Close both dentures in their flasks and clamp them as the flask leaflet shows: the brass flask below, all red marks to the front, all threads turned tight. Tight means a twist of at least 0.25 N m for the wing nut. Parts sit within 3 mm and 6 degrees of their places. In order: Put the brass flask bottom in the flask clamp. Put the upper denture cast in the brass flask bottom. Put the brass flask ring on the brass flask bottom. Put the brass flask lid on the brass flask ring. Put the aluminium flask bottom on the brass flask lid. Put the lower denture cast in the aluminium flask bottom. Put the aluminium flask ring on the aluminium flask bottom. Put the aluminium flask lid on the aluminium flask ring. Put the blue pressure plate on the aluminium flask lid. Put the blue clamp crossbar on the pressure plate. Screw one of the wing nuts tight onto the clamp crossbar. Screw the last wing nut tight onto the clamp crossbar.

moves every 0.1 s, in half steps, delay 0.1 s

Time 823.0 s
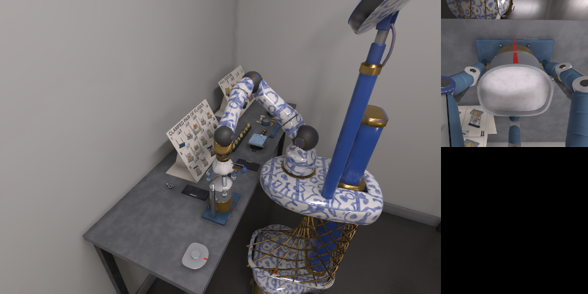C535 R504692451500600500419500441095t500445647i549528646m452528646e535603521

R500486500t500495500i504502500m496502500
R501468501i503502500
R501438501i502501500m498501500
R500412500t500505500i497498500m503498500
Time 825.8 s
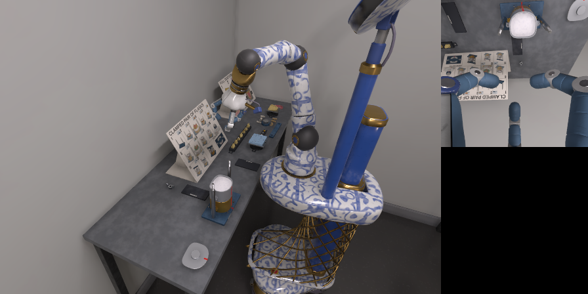C535 R506616457473595518417487445048t500468633i528516632m473516632e574573508

R538450436537496506500e558476363
R528480421535496498500
R503510390521494496500e511506347
R473538357504492496500e485522350
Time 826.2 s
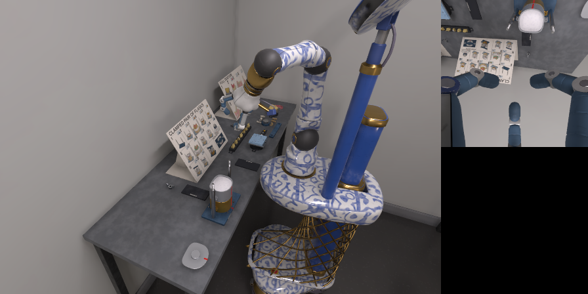C535 R513608443470587539419498441048t500468633i528516632m473516632e587567481

R446568347490490493500e454538362
R432594353484488487500e435550381
R428612371482490484500e419558403
R423626390477492480500e408562425
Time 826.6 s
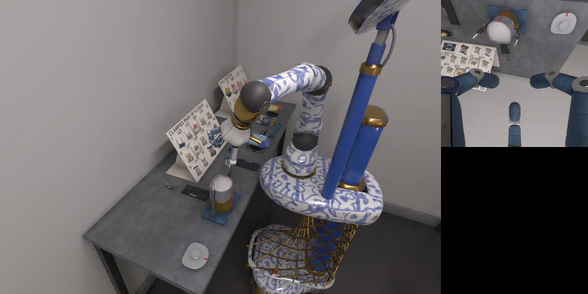C535 R502623413474591532423501436048t500468633i528516632m473516632e579575451

R425628408473494479500e404566447
R429622429473498479500e407566466
R435610446472500480500e412562480
R443594461473502482500e425554493
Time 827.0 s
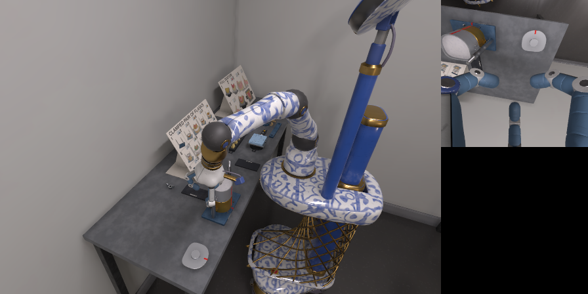C535 R488650394488598517425503434048t500468633i528516632m473516632e559589438

R455576472476504485500e438544503
R465556482480504489500e453534507
R475536489484502493500
R486518494492502497500
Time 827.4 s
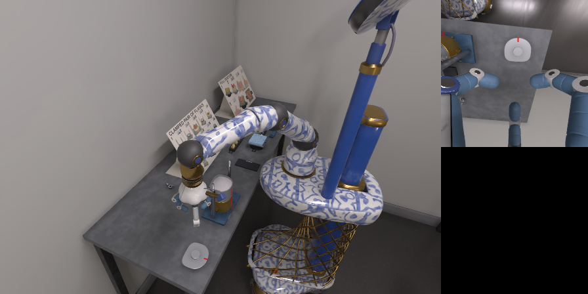C535 R479665389499600503424501435048t500468633i528516632m473516632e545600437

hold
R500498500497500500500
hold
hold
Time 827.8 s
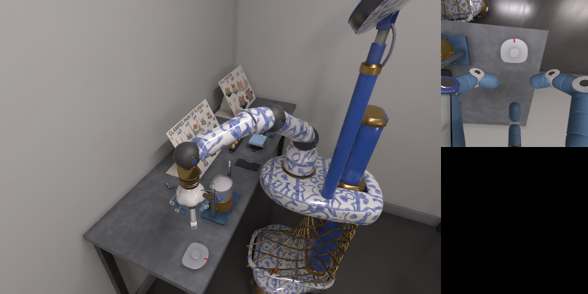C535 R478666388500600500424500436048t500468633i528516632m473516632e543602437

R500518500
R500540500
R500574500
R500600500
